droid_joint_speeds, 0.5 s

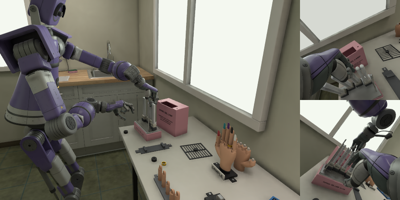R joints 29 24 -76 111 -53 -72 84, 400 15 137, 64 5 -76, 76 7 65, 48, tips 14 15 124, 24 78 125, 6 78 125, -10 40 66. L joints 72 20 -76 90 27 -81 89, 543 10 192, 5 -16 -99, -95 -31 0, 0, tips 9 -39 123, 24 -48 124, 8 -57 127, -10 -43 55. Torso joints 524. Base. Camera 348 -1075 607, 16 93 -33, 99 -16 0

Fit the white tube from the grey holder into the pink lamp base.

[0.00, 0.00, 0.00, 0.00, 0.00, 0.00, 0.00, 0.50, 0.000, 0.000, 0.000, 0.000, 0.000, 0.000, 0.000, 0.000, 0.000, 0.000, 0.000, 0.000, 0.01, 0.00, 0.01, 0.00, 0.01, -0.01, 0.00, 1.00, -0.001, 0.011, 0.006, 0.001, -0.007, 0.003, 0.000, -0.005, 0.003, 0.000, 0.000, 0.000, 0.000, 0.000, 0.000, 0.000]
